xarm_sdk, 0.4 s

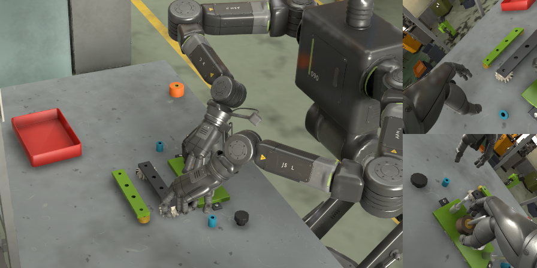R 433 19 44, 0 0 -100, 91 41 0, 55, tips 15 11 124, 24 82 125, 6 82 125, -10 40 66, -22 39 60. L 548 172 84, 0 -7 -100, -96 28 -2, 71, tips 15 -4 125, 23 -90 125, 6 -90 125, -10 -40 66, -22 -39 59. Base. Camera 1080 1219 1106, -39 -73 -57, -90 43 6
right.set_servo_cartesian([433.2, 18.9, 43.7, -179.9, -0.1, 114.5])
right.set_gripper_position(491)
right.move_thumb(14.9, 11.4, 124.1)
right.move_index(23.9, 82.0, 125.4)
right.move_middle(5.9, 81.8, 124.9)
right.move_ring(-9.7, 40.3, 65.7)
right.move_little(-21.7, 39.5, 59.6)
left.set_servo_cartesian([548.3, 172.4, 84.4, -179.0, -4.0, -106.5])
left.set_gripper_position(628)
left.move_thumb(14.8, -3.7, 124.5)
left.move_index(23.4, -89.7, 125.2)
left.move_middle(6.5, -89.5, 125.3)
left.move_ring(-10.2, -40.3, 66.0)
left.move_little(-21.5, -38.8, 59.2)
base.move(0.0, 0.0, 0.0)

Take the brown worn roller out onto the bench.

right.set_servo_cartesian([432.7, 18.7, 43.4, -180.0, 0.0, 114.4])
right.set_gripper_position(467)
right.move_thumb(14.9, 14.5, 124.1)
right.move_index(23.9, 78.9, 125.4)
right.move_middle(5.9, 79.4, 124.9)
right.move_ring(-9.8, 39.9, 65.2)
right.move_little(-21.5, 39.5, 59.2)
left.set_servo_cartesian([548.2, 170.7, 84.8, -178.9, -4.0, -106.5])
left.set_gripper_position(631)
left.move_thumb(15.2, -3.0, 124.5)
left.move_index(23.3, -90.0, 125.2)
left.move_middle(6.4, -89.5, 125.2)
left.move_ring(-10.3, -40.6, 65.6)
left.move_little(-21.2, -38.9, 58.5)
base.move(0.0, -0.1, 0.0)
